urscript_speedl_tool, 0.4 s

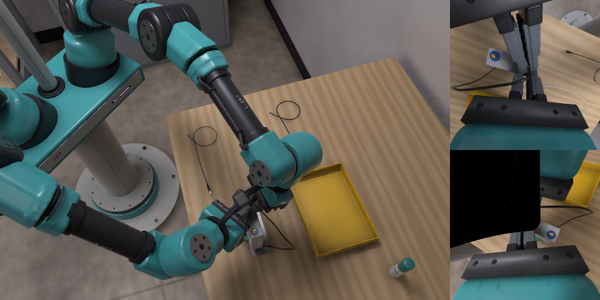R -6 793 294, 54 57 62, 75 0 -66, 2. L 25 808 317, -42 89 -19, -41 0 91, 10. Camera 939, -5 87 50, 100 6 0

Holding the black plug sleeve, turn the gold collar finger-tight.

speedl(in_tool([-0.001, 0.001, -0.001, 0.00, 0.00, 0.00]), a=5) # right
rq_move(254) # right
speedl(in_tool([0.009, 0.030, 0.005, 0.73, 0.00, -1.45]), a=5) # left
rq_move(194) # left
